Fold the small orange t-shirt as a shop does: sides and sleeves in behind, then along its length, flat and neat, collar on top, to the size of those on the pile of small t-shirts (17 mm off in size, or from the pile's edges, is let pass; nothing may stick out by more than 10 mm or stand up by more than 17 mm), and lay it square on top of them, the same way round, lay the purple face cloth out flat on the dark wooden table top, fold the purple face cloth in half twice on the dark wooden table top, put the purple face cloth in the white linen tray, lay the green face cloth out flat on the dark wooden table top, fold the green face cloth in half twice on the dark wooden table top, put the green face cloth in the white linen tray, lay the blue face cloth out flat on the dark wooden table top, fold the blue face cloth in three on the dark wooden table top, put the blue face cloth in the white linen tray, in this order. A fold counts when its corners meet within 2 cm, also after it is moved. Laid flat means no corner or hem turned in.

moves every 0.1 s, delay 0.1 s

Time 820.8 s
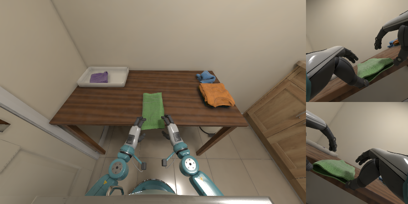C548 R515628319465560572501423564072t515503624i521591626m504591625e573609210 L488629316536561571499576435073t515497624i521410625m504409625e424609211 E500549

R499519500505500500500 L502519500506500500500e489501519
R498518501504500500500 L501518502505500500500e493501518
R497513504503500500500 L500512505503500500500
R497508508503500500500 L500506508502500500500
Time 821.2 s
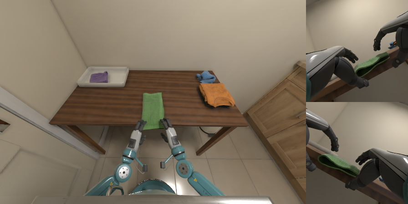C548 R514636320465555576500419558072t515503624i521591626m504591625e579610220 L488636317536554576500581442073t515497624i521410625m504409625e419609220 E500549

R498505512 L501502512
R499505514500500500500 L501501514
R499508508 L500501511
R500510501 L500502506
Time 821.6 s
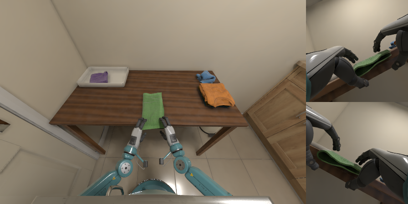C548 R513639325464553577501418557072t515503624i521591626m504591625e578610225 L488637322536554576500582443073t515497624i521410625m504409625e420610225 E500549

R500508494 L500502503
R500503492 L500501502
R500501493
Rm500499500
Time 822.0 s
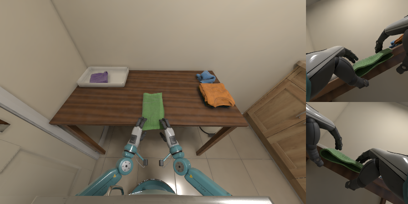C548 R513641322465553577501418557073t515503624i521591626m504591625e579610224 L488637323536554576500582443073t515497624i521410625m504409625e420610226 E500549

hold
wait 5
R500496505t500499500i500501500 L500502503t500501500i500499500m500499500
R500493510m501500500 L500504506500501500500
R500492514 L500501510
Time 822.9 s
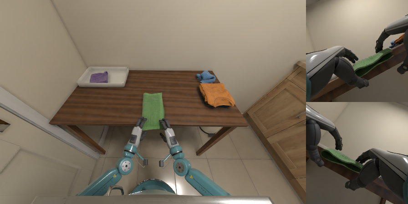C548 R513640323465554577500418558073t515503624i521591626m504591625e578610225 L488638324536554576500582443074t515498624i521409625m504409625e420610227 E500549

R500493515t500503500i500499500m500497500 L500497512t500497500i500503500m500503500
R500492509i500497500 L500493508t500497500i500502500m500501500
R500491502t500505500m499495500 L500491502t500492500i500506500m500503500
R500490498t500505500i500496500m500495500 L500490498t500496500m500504500
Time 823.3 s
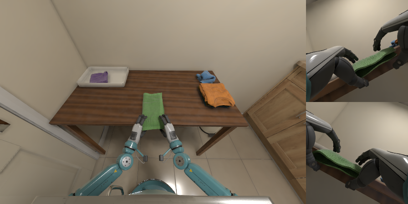C548 R513636328464554577500418557069t516505624i521589626m504588625e578611226 L489636327537554576499582443071t515496624i521411625m504410625e421610228 E500549

R500490497t500505500i500494500m500495500e497501490 L500490497t500494500i500505500m500508500
R500492497t500505500i500490500m500495500 L500492497t500496500i500505500m500505500
R501493497t499507500i500489500m500493500 L500493497t500494500i500508500m500506500
R500495497t499510500i500494500m500495500 L500496496t500490500i500505500m500505500
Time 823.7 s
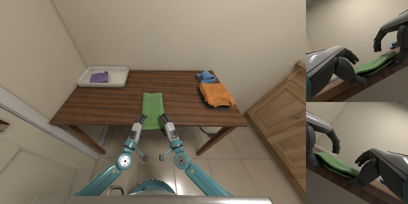C548 R513633327465554577500418558056t516511624i521581626m504582625e577611223 L488632326537554576499582442057t515489624i521418625m504417625e421610226 E500549

R500498497t500511500i500494500m500493500 L500498496t500489500i500506500m500507500
R500500497t500509500i500494500 L500500497t500490500i500505500m500510500
R500501497t500504500i500494500m500493500 L500501498t500496500i500507500m500512500
R500502497t500503500i500494500m500495500 L500502497t500497500i500510500m500510500
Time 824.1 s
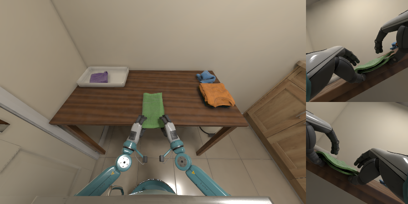C548 R513632325465554577500418558038t515521624i521573626m504575625e577610222 L488632325537554576499582442039t515479625i521425625m504425625e421610225 E500549

R500503497t500506500i500493500m500493500 L500503497t500494500i501506500m500505500
R500503497t500510500i500493500 L500503497t500490500i501505500m500505500
R500503497t500511500i500493500m500493500 L500503498t500489500i500507500m500505500
R500504497t500504500i500493500 L500503497t500495500i500505500m500505500
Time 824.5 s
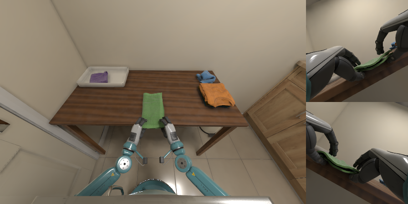C548 R513633324465554577500418557021t515530625i521564626m504567625e578610221 L488633324537554576499582443021t515471625i521434625m504436625e420610224 E500549

R500504497t500504500i500494500m500494500 L500503497t500495500i500505500m500505500
Rt500503500m500494500 Lt500499500i500502500m500501500
Rt500503499i500496499m500499499 Lt500491497i500506498m500502499
Rt501511497i499491497m500496498 Lt501484495i499510497m500505498
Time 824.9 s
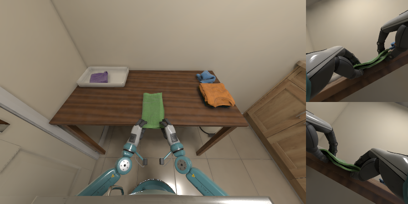C548 R513634323465554577500418557009t515535625i521558626m504560626e578610221 L488634323537554576499582443011t516465625i521440625m504440625e420610224 E500549

Rt501517494i499487495m500494497 L500501500t502481493i499512496m500507498
Rt502518493i499487495m500493498 Lm500506498
hold
Ri499487495 Li499511496
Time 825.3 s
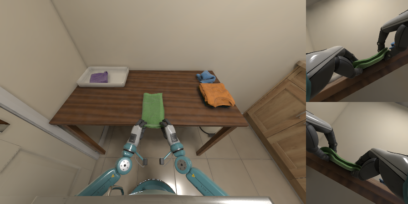C548 R513634323465554577500418557002t516539623i521555625m504557624e578610221 L488634323537554576499582443002t516460623i521442625m504442625e420610224 E500549

hold
Ri499486495 Lt502485494m500506498
Rt502517494
hold
Rt502518493m501495498 Li500512496
Ri500486494
Lt502484494
Rm500495498
hold
R500500500 L500500500m501506497
R500496501497500500500 L500496502497499500500
R500491503494500500500 L500491503494499499500i499512495
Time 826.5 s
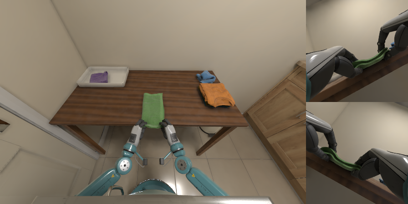C548 R513634323465554576500418558002t516539624i522554626m505556624e577610220 L488634323536554576499582442002t516460623i521443625m504443625e420610223 E500549

R500488503493501500500 L500488504493500499500
R501487504493501500500e477501483 L499487505493500500500e516501486
R501486504493500500500e490500494 L499487505493500500500e512501492
R501484506492500500500e512500512 L500485506492500500500e498500505
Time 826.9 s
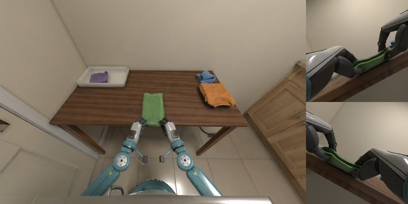C548 R514629325465561571501425566001t516538624i522554626m505555624e570611215 L488629324537561570500575434001t516459623i521443625m505444625e426611218 E500549

R501484508490500500500 L500483508490500500500
R500486508487500499500 L500484508487500500500
R500486508486500499500 L500486508486500500500
R500487509485499500500 L501487508486500500500
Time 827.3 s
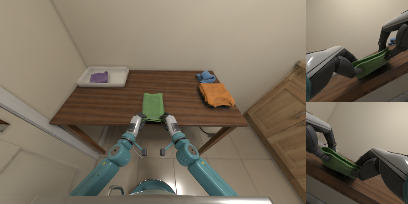C548 R514623327465571561501435576001t516538624i522554625m505555624e581610228 L488623327537571560500564424001t515460623i520443625m505444624e418610230 E500549

R500488510486499500500 L501488509486500500500
R500489510486500500500 L500489510486501500500t502483493
R500490510486500500500 L500490510486501500500
R500490511486500500500t501519493 L500491510486500500500
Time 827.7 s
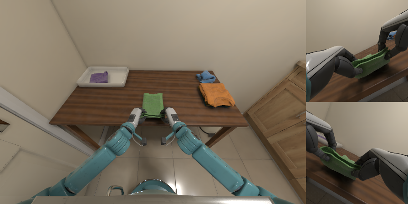C548 R514619331465582545501452588001t516538624i522554625m505554624e585607242 L488618331537582545500548412001t515460623i520443625m505444624e415607244 E500549

R500491512487500500500 L500491511486500500500
R500491513487500500500e499490531 L500491512487500500500
R500492513487500500500i498486495m500497499 L500492512487500500500
R500493513486500500500 L500493513487500500500
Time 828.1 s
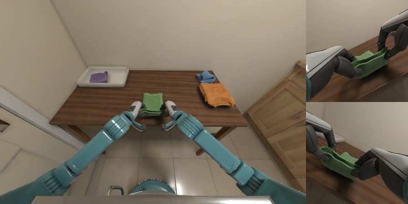C548 R514615335465589529501470595001t516538624i522554625m505554624e584603255 L489615334536589528500530405001t515460623i520443625m505444624e417605256 E500549

R500495514486500500500 L500495514486500500500
R500496513488500500500t502520492i499486494m500497499 L500496512488500500500
R500497510491500500500t502521492m500497499 L500496510491500500500
R500498506494500500500 L499498506494500500500
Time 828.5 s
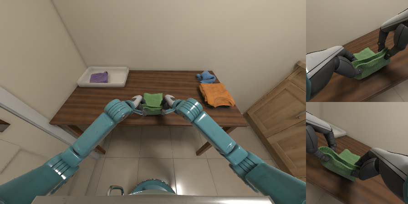C548 R514614340464593512501488599001t515537625i521553626m504553623e581600265 L489614339536593512499513401001t515460623i520443624m505444624e420601265 E500549

Rm500497499
L500500500
Ri499486494
hold
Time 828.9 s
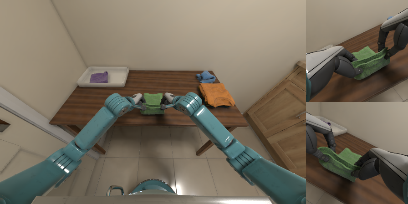C548 R514613341464593508501491600001t515537625i521553625m504553624e581599266 L489613340536593508499509400001t515460623i520444624m505444624e421600267 E500549

hold
hold
B502500500
B510500500
R500500501 B525500501
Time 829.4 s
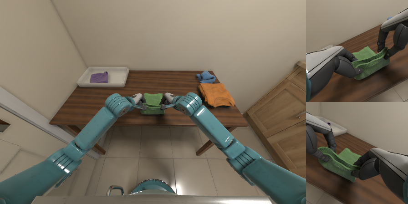C548 R514613341464593509501491600000t515538625i523552625m504553624e581599267 L489613340536593508499509400001t515460623i520444624m505444624e421601267 E500549

B539500501
B546500501
B543500501
B531500501
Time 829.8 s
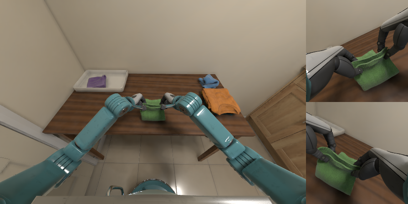C548 R514613341464593508501491600000t515538625i523552625m504553624e580599263 L489613340536593508499509400001t515460623i520444624m505444624e421600264 E500549

B514500501
hold
hold
hold
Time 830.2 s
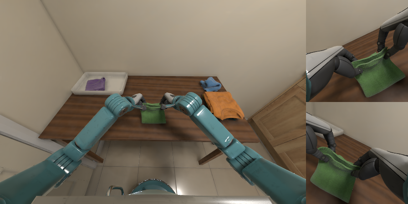C548 R514613341464593508501491600000t515538625i523552625m504553624e580599267 L489613340536593508499509400001t515460623i520444624m505444624e421601267 E500549

hold
hold
hold
hold
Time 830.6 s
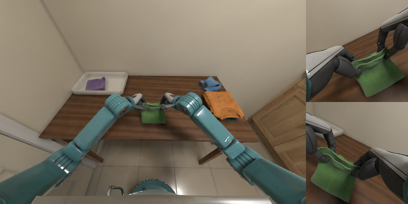C548 R514613341464593508501491600000t515538625i523552625m504553624e580599266 L489613340536593508499509400001t515460623i520444624m505444624e421601267 E500549

R500501503497500500500 L500501503497500500500
R501501506494500500500 L501501506494500500500
R502501510491500500500 L501501510491500500500
R502503512488500500500 L501503511488500500500
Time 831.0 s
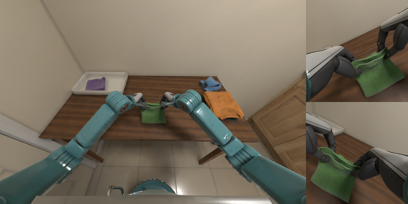C548 R514614343464593501501499600000t515538625i523552625m504553624e579597269 L489614342536593501500501400001t515460623i520444624m505444624e423599270 E500549

R501504513487500500500 L501504512487501500500
R501505513487500500500 L501505513487500500500i500511496
R502505512487501500500 L501505512487500500500
R502506512487501500500 L501506511486500500500e507483521
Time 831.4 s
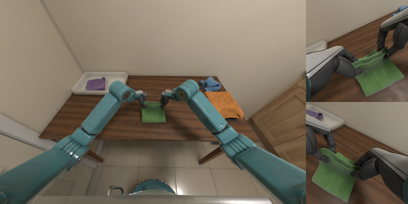C548 R515616347464592484501518598000t515538625i523552625m504553624e575593277 L490616346536592483499482402001t515460624i521444624m505444624e428594278 E500549

R501507511487500500500 L501507511486501500500e504480522
R500508511487500500500 L500508512487500500500e507481520
R501509511487500500500m500497499 L500509511487500500500
R501510511487500500500 L501510510487500500500
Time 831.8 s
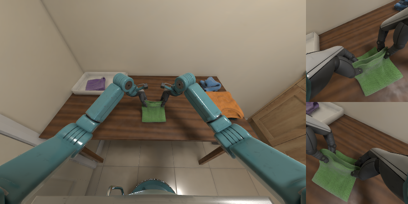C548 R515619351464587466501537593000t515537625i523552625m504553624e569587284 L490619350536587465499463407001t515460624i521444624m505444624e431587286 E500549

R501511510487500500500 L500511510487500500500
R501512509487500499500 L500512510487500500500
R500511507489500499500 L500511508490500501500
R500508505493500500500 L500508505493500501500
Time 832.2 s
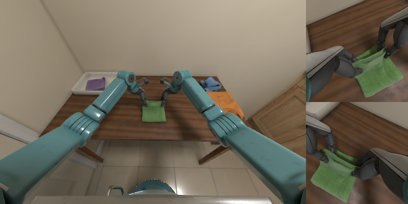C548 R515623354464579451501553585000t515537625i523552625m504553624e563579291 L490623353535579450498447415001t515460624i521444624m505444624e439579292 E500549

R500504503497500500500 L500504502
R501502501 L500501500499500500500
hold
hold
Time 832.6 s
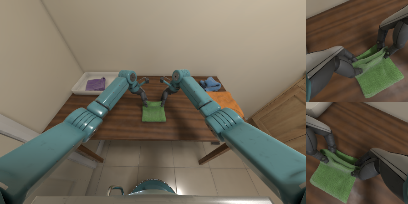C548 R515624355464578449501555583000t515537625i523551625m504553624e561578292 L490624354535577447499444417001t515460624i521444624m505444624e440578294 E500549

hold
hold
hold
R500500499
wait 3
R500501502499500500500 L500502501499500500500
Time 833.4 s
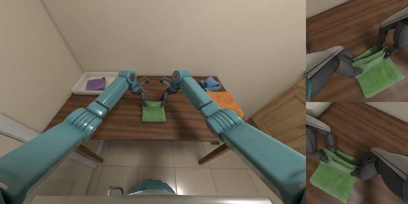C548 R515624355464578449501555583000t515537625i523551625m504553624e561578292 L490624354535578447499444417001t515460624i521444624m505444624e440578293 E500549

R500502504 L500503502
R500503506498500500500 L500504504499499500500
R501505507 L500505505499499500500
R501505508498500501500 L500506506498500500500
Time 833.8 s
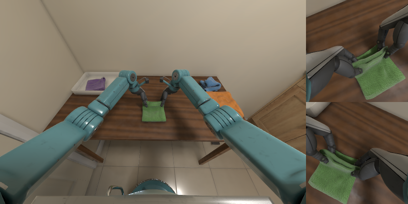C548 R515625356464577447501557582000t515537625i523551625m504553624e559576293 L490626355535577447499443418001t515460624i521444624m505444624e441577294 E500549

R500505508 L500505506
R500504507499500500500 L500504505499500500500
R500503505 L500503503
R501501503499500500500
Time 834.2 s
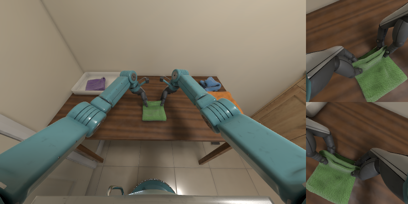C548 R515628359463575445501559581000t515537625i523551625m504553624e554569297 L490628357535575445499441419001t515460624i521444624m505444624e445572296 E500549

hold
R500500500 L499501500
hold
hold
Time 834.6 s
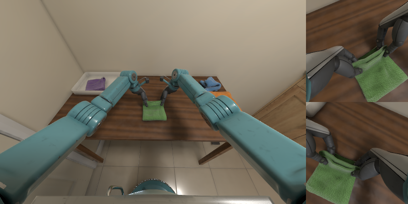C548 R515628360463575445501559581000t515537625i523551625m504553624e554567297 L490628357535576445499442419001t515460624i521444624m505444624e445572296 E500549

hold
R500499499t502519492i497489495 L500499499499500500500t502485494i499509497
R500498497501501499500t501512496i498495498m501500500 L500498497t501493498i499504499m499501500
R501498496502501499500t501498499i499507500m500508501 L500497496500500500500t500506500i500495500m499494501
R501498495502500500500t501499500i500505500m500504502 L499497496502500500500t500506501i500496501m500496501
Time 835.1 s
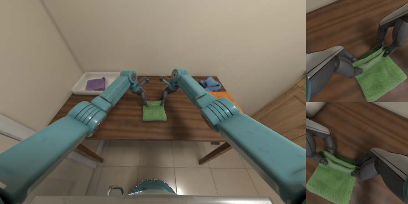C548 R515627359463576447502558581003t514537624i522554626m504555624e556571296 L490627356535575445499441419004t515461624i521443625m504443625e444573296 E500549

R500497496503500500500t501493500i499510500m500509502 L499497496503500500500t500512501i500491501m500490501
R499497497504500500500t500495500i499506500m500503501 L500497497504500500500t500506500i500496500m500497500
R500498499506500500500t500492500i500508500m500507500 L501498499506500500500t500508500i500494500m500494500
R500498501507500500500t500498500i500501500m500501500 L501498501507500500500t500501500i500499500m500499500
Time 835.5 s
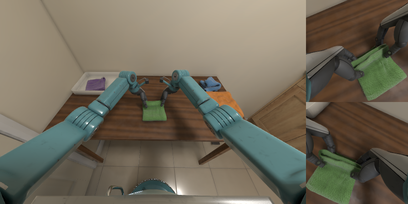C548 R515626358464579450502554584015t515532624i521562625m504562626e559575294 L490626355535578448499445416020t515470624i521436625m504436625e441577294 E500549

R500498504508500500500t500494500i500505500m500506500 L500499504508500500500t500506500i500494500m500494500
R500499506509500500500t500490500i500509500m500510500 L500499506509500500500t500509500i500491500m500491500
R500501507509500500500t500490500i500510500m500511500 L500500508510500500500m500491500
R500501508510500500500 L500501508510500500500
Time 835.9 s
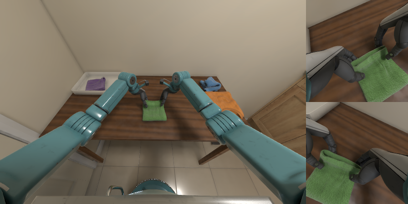C548 R515626360464585462502542591036t515522624i521572625m504572626e563580290 L490626358535585460499457410038t515479624i521427625m504427625e438581291 E500549

R500500509511500500500 L500501509510500500500m500498500
R500500509511500501500 L500499509511500500500
R500498509512500501500 L500498508512500500500
R500495507512500500500 L500495507512500499500
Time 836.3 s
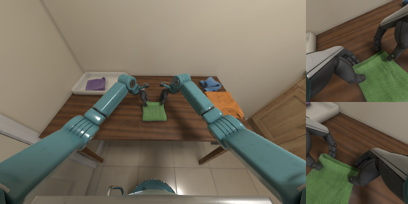C548 R515626365464590476502527596041t515519624i521575625m504575626e565584288 L490626362535590474499472404042t515481624i521425625m504425625e435584289 E500549

R500488505512500500500 L500489505512500499500
R500482503512500500500 L500481503512500500500
R500476500511500500500 L500476500511500500500
R500474497509500500500 L500474497510500500500
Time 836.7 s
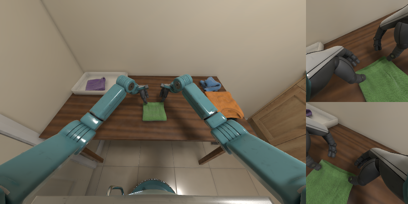C548 R515619367464593491502510599041t515519624i521575625m504575626e569587285 L490619364536593489499489401042t515481624i521425625m504425625e432587286 E500549

R500482497506500500500 L500482497
hold
hold
hold
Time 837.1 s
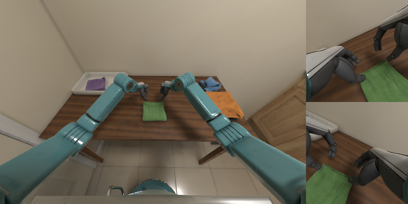C548 R515614366464593496502505600041t515519624i521575625m504575626e570588283 L490615364536593494499494400042t515481624i521425625m504425625e430588285 E500549

hold
R499501500502500499500t500503500i500498500m500498500 L501501500503500501500t500498500i500501500m500501500
R498502499506500499500t501509499i500494499m500496499 L502502499507500501500t501491499i500505499m500503499
R497505498510500498500t500503500i500498500m500498500e506509491 L503505498511500502500t500497500i500502500m500501500e493509491
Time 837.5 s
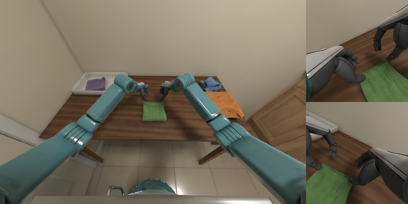C548 R515615366465594500502501600036t515522624i521572625m504574625e571589282 L491615364535594498499498400038t515479624i521427625m504426625e430589284 E500549

R496507498513500497500t500499500m500499500 L503507498514500503500t501492498i500506499m500503499
R497511498514500497500 L502510498515500503500t500503500i500499500m500501500
R497513497514500498500 L502512497514501502500
R498516498509500499500 L501516498510501502500
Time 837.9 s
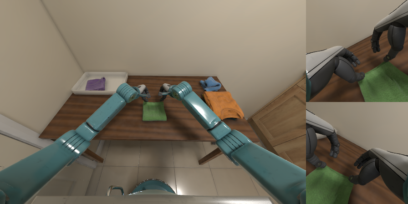C548 R514618366469594515502484599036t515522624i521572625m504573625e572592278 L491618363532594515499516401032t516476623i521429625m504428625e427592280 E500549

R499517499504499499500 L501518499505500501500
R500517500 L500517500
R500514500501500500500 L500514500
R500508500 L500508500
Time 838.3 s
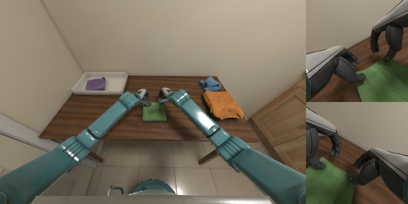C548 R514625366470593521501478598036t515521624i521572625m504573625e572596274 L492625363531593521498523403036t515479624i521428625m504428625e427596275 E500549

R500502500
hold
hold
R500502500 L500501500
R500504500 L500504500
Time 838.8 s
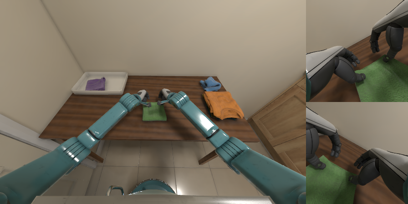C548 R514626366469593522501478597036t515521624i521572625m504573625e572597273 L492626363531593521498523403036t515479624i521427625m504428625e428597275 E500549

R499506500 L501507500
R499507500 L501508501
R499506501 L501506501
L501504500
